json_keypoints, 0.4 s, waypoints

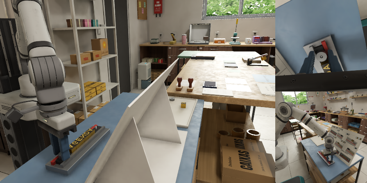R 552 -291 46, 0 0 -100, -98 19 0, 30. Base. Camera 956 -589 364, -45 83 -31, 88 47 -3
{"arm": {"points": [552.2, -291.3, 165.9, 576.6, -296.1, 45.9, 527.4, -286.6, 46.0]}, "base": [0.0, 0.0, 0.000]}

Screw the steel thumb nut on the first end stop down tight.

{"arm": {"points": [557.1, -290.6, 165.5, 574.8, -273.0, 45.5, 539.3, -308.3, 45.5]}, "base": [-0.1, 0.0, 0.000]}
